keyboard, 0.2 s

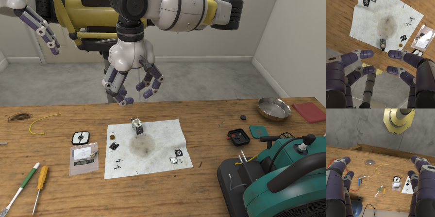R -526 391 727, 0 100 0, 96 0 29, 202, tips 29 -117 235, 29 116 235, -29 116 235, -29 -116 235. L -81 504 601, 2 100 -3, -84 0 -54, 42, tips 29 34 211, 29 -34 211, -29 -33 210, -29 33 211. Camera 1561, 4 68 73, 100 -5 0

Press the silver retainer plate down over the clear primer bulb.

esc
